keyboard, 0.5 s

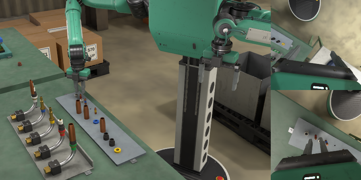R -290 829 1551, 0 100 -1, 96 0 -29, 25. L 286 552 1086, 0 100 0, 85 0 -52, 110. Base. Camera 884, 0 47 88, 100 1 0

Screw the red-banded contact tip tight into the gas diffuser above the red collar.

R> d1 f22 i1
